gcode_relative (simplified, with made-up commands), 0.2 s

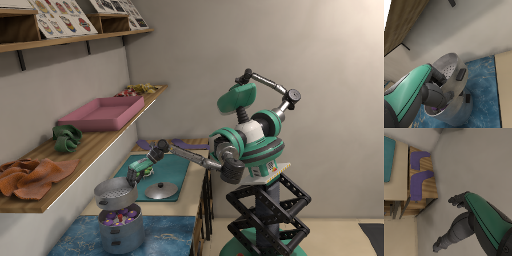R 418 -325 344, 1 0 -100, 100 0 1, 96, tips 15 -12 123, 21 106 124, 4 106 125, -13 107 122, -28 104 102. L 246 708 207, 11 29 -95, -35 -88 -31, 0, tips 16 -39 123, 20 -53 125, 4 -50 124, -13 -50 121, -28 -54 109. Base. Camera -886 1450 885, 67 -68 -31, -73 -68 -8

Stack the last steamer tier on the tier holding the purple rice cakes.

T2 G91 G1 X-16.6 Y16.5 Z-0.6 A0.2 B-0.1 C7.7 S0.0
